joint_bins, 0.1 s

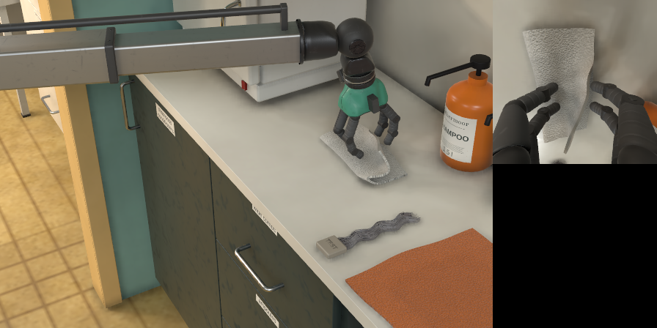R joints -67 306 317 3 -80 -19, 487 1059 932, 2 18 -98, 8 98 18, 48, tips 18 -33 146, 18 32 147, -18 32 146, -18 -33 147. Torso joints 844. Camera 1621 211 1855, -74 37 -57, 47 88 -4

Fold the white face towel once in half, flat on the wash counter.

128 128 128 130 134 127 96 128 128 128 128 128 128 128 128 128 128 129 128 129
